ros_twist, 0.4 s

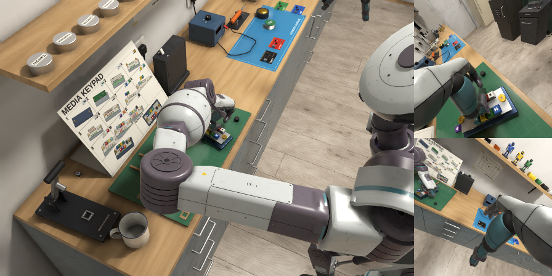R 326 -561 404, 0 0 -100, 100 -9 0, 119, tips 21 -14 152, 30 130 154, 6 130 155. L 614 -181 52, 2 6 -100, 23 97 6, 9, tips 24 -36 132, 26 -78 134, 8 -54 91. Camera 261 696 1097, 27 -58 -77, -90 -43 1

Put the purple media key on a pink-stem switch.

right_twist: {linear: {x: 0.002, y: 0.001, z: 0.000}, angular: {x: 0.00, y: 0.00, z: 0.00}}
right_gripper: {position: 0.119}
right_thumb: {thumb_x: 0.000, thumb_y: 0.000, thumb_z: 0.000}
right_index: {index_x: 0.000, index_y: 0.000, index_z: 0.000}
right_middle: {middle_x: 0.000, middle_y: 0.000, middle_z: 0.000}
left_twist: {linear: {x: 0.127, y: 0.016, z: 0.051}, angular: {x: 0.03, y: 0.00, z: 0.17}}
left_gripper: {position: 0.009}
left_thumb: {thumb_x: -0.001, thumb_y: -0.001, thumb_z: 0.003}
left_index: {index_x: -0.001, index_y: -0.005, index_z: 0.002}
left_middle: {middle_x: -0.001, middle_y: 0.000, middle_z: 0.008}
